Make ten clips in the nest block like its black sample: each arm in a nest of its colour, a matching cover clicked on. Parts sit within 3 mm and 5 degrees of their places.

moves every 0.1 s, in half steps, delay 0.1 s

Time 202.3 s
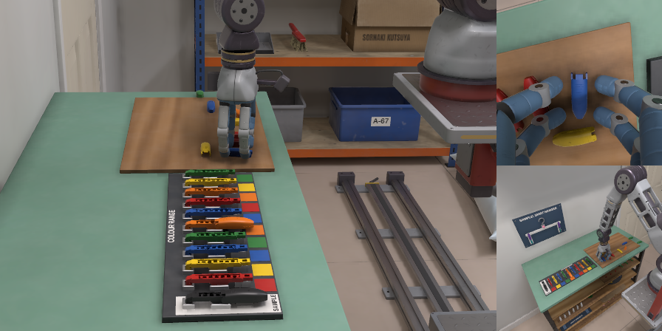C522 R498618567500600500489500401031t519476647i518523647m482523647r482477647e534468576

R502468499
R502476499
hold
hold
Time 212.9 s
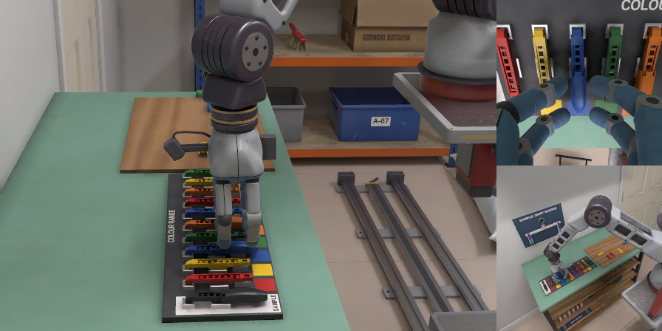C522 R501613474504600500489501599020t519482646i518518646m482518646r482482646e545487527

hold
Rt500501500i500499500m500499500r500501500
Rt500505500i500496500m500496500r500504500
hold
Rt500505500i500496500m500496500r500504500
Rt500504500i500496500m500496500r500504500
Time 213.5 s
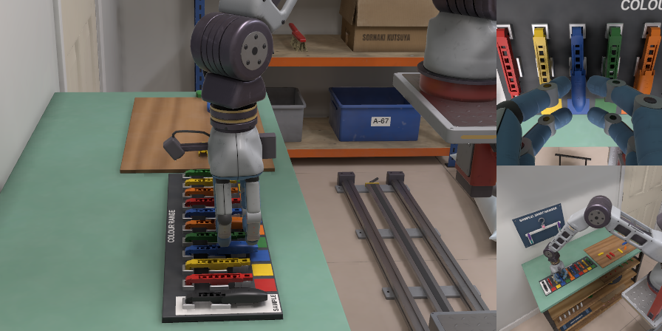C522 R501613474504600500489500599013t519486646i518515646m482515646r482485646e545487527

Rt500504500i500496500m500496500r500504500
Rt500504500i500496500m500496500r500504500
Rt500504500i500496500m500496500r500504500
Rt500504500i500496500m500496500r500504500
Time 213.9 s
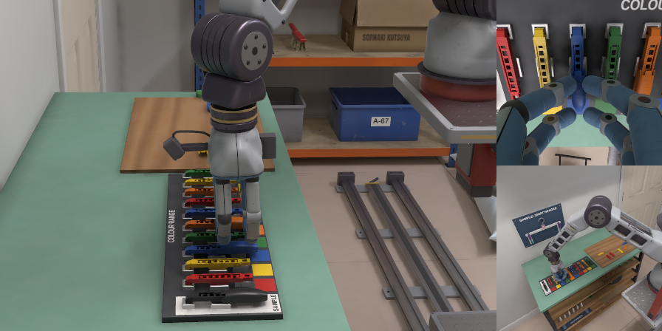C522 R501613474504600500489500599004t519491646i518511646m482511646r482489646e545487527

Rt500504500i500495500m500496500r500504500
Rm500496500r500504500
R500508500t500510495i500485493m500485493r500515493
R500518500t500506497i500491496m500492496r500508496
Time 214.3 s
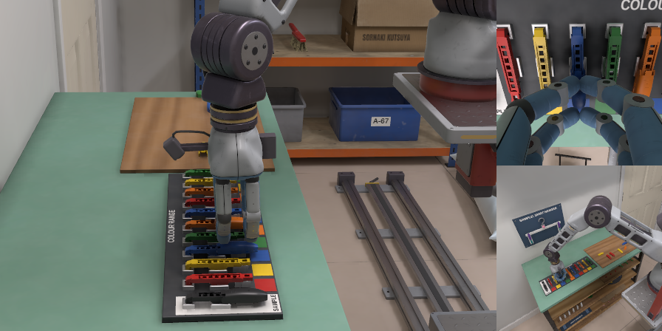C522 R501613474504600500489500599000t519494647i518508647m482507647r482493647e545487527

R500534500t500504498i500494497m500495498r500505498
R503544501t500511495i500484493m500486493r500515493
R504546503t500526484i500463475m500465475r500535475
R503546505t500537471i500450454m500451454r500548454
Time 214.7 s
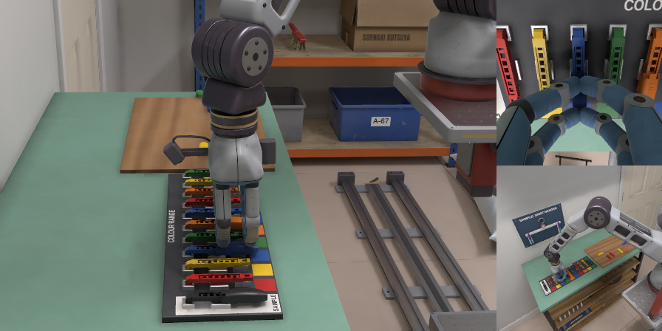C522 R501615474503600499489501599000t518496645i518507646m482506646r482495646e544488527

Rt500538468i500449449m500450450r500549450
R505538506i500449451m500451452r500549452
R504512504
R504486504
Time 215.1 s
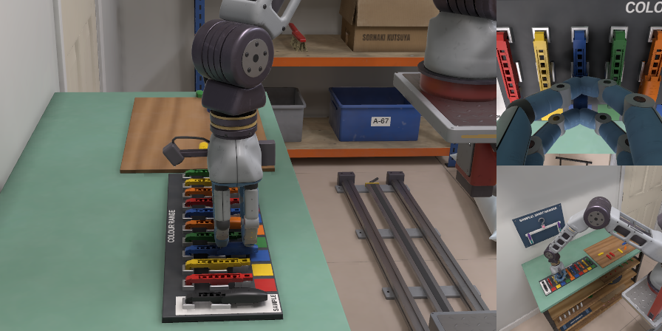C522 R500615473503600499489501599000t518498644i518506644m482504644r482496644e544489527

R504482503t500537469
R502484499i500449450
R500498500
hold
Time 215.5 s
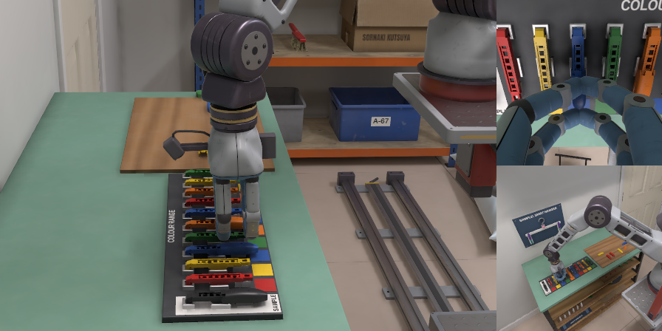C522 R501613474504600500489500599000t518498644i518507645m482504644r482496644e545487527

R499498503500498500500t501536470i500449451m500452453
R498490510500490500500t501526481i500459468m500461469r500539469
R496480522500480500500t500504495i500485491m500488492r500512492
R490478547500468500500t500486502i500509501m500511502r500489502
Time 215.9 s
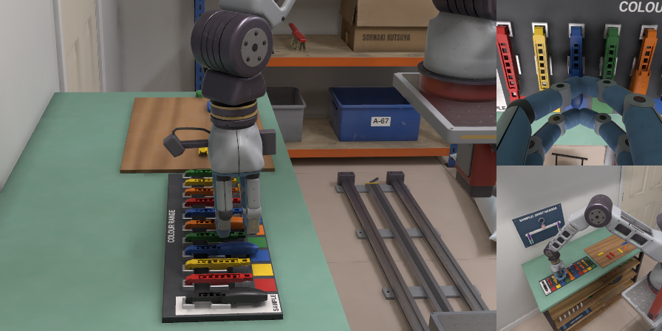C522 R501611475504600500485500599000t519497644i518506645m482505644r482496645e545486528

R487482572500458500500t500484502i500513502m500514502r500485502
R481490597501454502500t500488502m500513502
R480496611501452502500r500493501
R479500618500452500500
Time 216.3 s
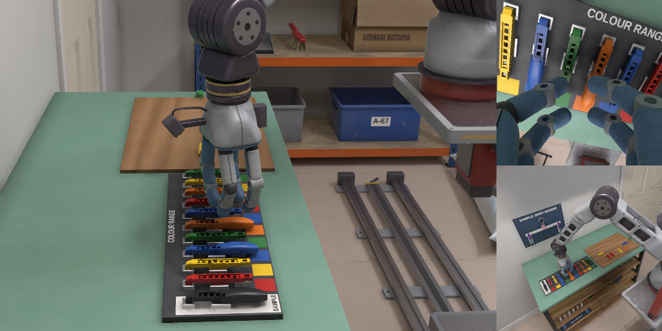C522 R497608491503600501457500590020t519481646i518517646m482517646r482482647e544480535

R479500618500452500500i500501500m500501500
R479500618498452501500
R479500618499452503500t500501500i500499500m500499500r500501500
R479500618501452502500
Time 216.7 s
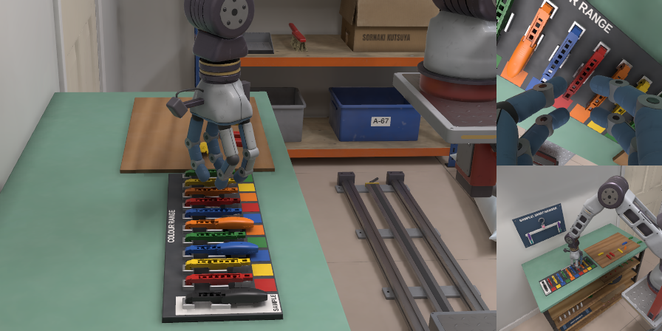C522 R493608515502600501430501571022t519481646i518519647m482519646r482481647e541473548

R479500618500452500500
R477500619500452500500
R480500620500452500500
R479502618501452502500
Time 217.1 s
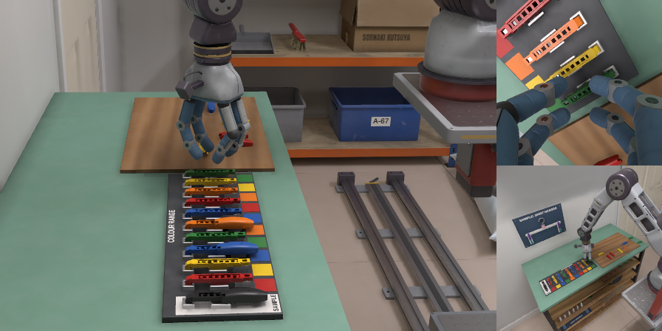C522 R488608539501600501410500544020t519482646i518518647m482518646r482482647e538469561

R478504616500452500500
R480512606500452500500
R482518594500454500500
R487522572500462500500
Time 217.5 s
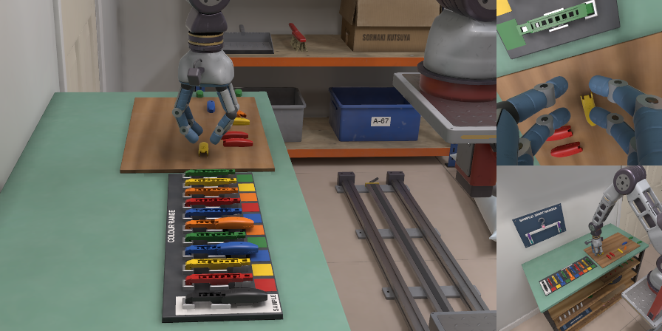C522 R484610562500600500401500512020t519482646i518518647m482518646r482482647e535468574

R490522547500472500500
R496514522500484500500
hold
hold
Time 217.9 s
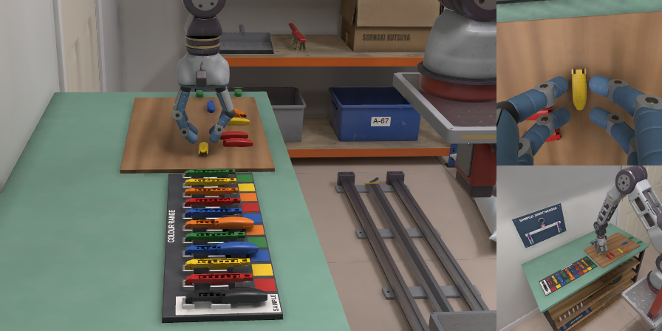C522 R482613571500600500400500494020t519482646i518518647m482518646r482482647e531470580

hold
R500510500
R500522500
R500524500
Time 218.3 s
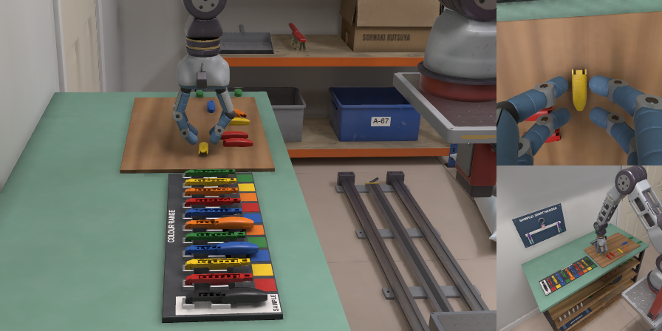C522 R482615571500600500400500495020t519482646i518518647m482518646r482482647e531470580

R500518500
R500514500
R500514500
R500510500
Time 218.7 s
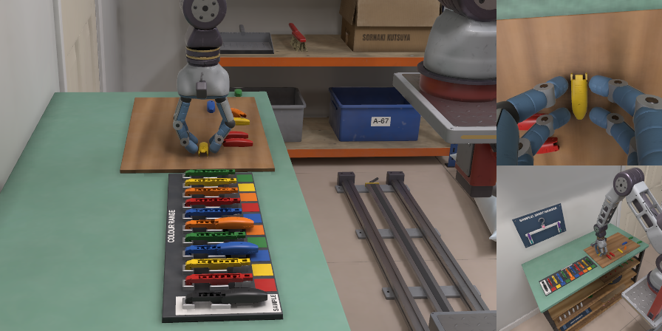C522 R482618571500600500400500495020t519482646i518518647m482518646r482482647e528473579

hold
hold
Ri500501500
hold
hold
Rr500499500
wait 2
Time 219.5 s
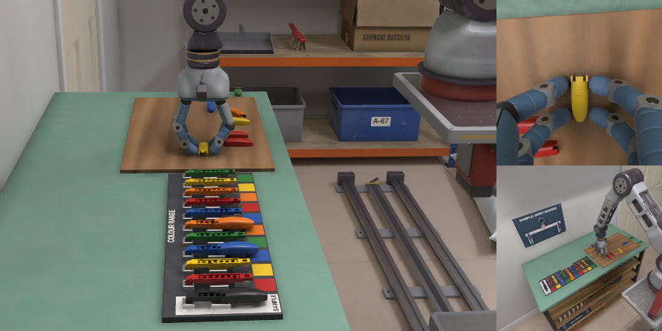C522 R482619571500600500400500495020t519482646i518518646m482518646r482482646e527473579

hold
Ri500501501
hold
hold
